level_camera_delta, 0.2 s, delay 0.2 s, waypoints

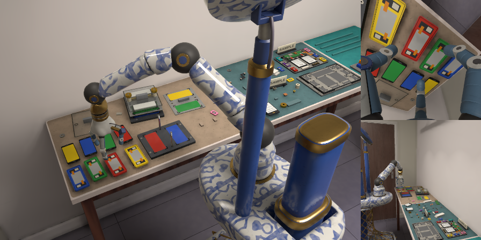R -313 934 964, 0 100 0, -86 0 -51, 88, tips 0 -53 147, 45 26 147, -45 26 147. Base. Camera 1046, -2 64 77, 100 4 0

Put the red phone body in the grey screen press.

R494560496500500501501t500500500i500500500m500500500
